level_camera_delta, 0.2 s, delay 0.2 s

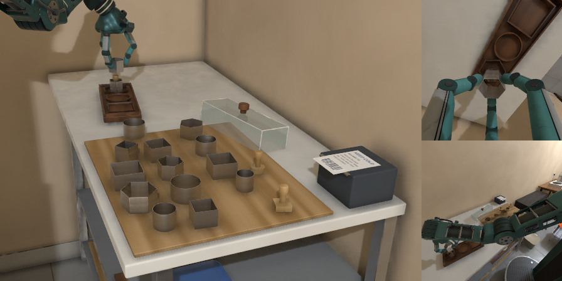R -279 424 1536, 3 100 5, -97 4 -25, 40, tips 0 -28 152, 25 14 152, -24 14 153. Camera 541, 1 40 91, 100 -2 0

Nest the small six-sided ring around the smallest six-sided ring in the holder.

R498505508501500500486t500506498i493495498m509495497
